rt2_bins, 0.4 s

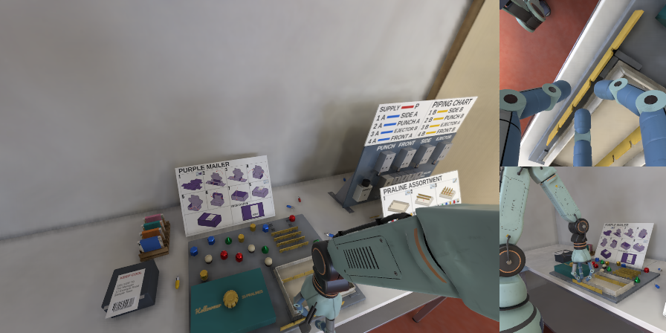R 280 34 919, -1 0 -100, 95 31 -1, 28, tips 0 -22 147, 19 11 147, -19 11 147. Base. Camera 64 210 1518, 86 0 -51, 0 -100 0

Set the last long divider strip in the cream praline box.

0 128 128 128 128 128 128 205 128 128 128 128 128 128 128 128 128 128 128 128
